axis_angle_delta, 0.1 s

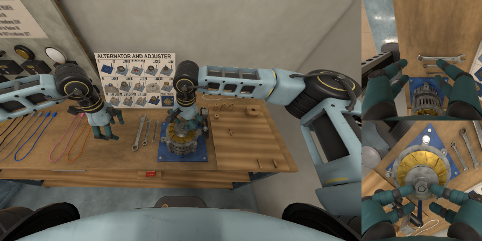R 416 -16 151, 1 -1 -100, 64 77 0, 26, tips 19 -21 109, 19 21 109, -19 21 109, -19 -21 109. L 379 260 163, 1 0 -100, 100 0 1, 55, tips 19 35 132, 19 -36 131, -19 -35 131, -19 35 131. Base. Head 0 54. Camera 126 2 578, 58 0 -81, 0 -100 0

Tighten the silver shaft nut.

right position: 0.1 0.3 0.0; rotation: -0.01 -0.02 1.00 9.4; gripper: 2.7; thumb: 0.0 0.0 0.0; index: 0.0 0.0 0.0; middle: 0.0 -0.1 0.0; ring: 0.0 0.0 0.0
left gripper: 5.5; thumb: 0.0 0.1 0.0; index: 0.0 0.0 0.0; middle: 0.0 0.0 0.0; ring: 0.0 0.0 0.0
base: 0.0 0.0 0.0
head: -0.1 0.0
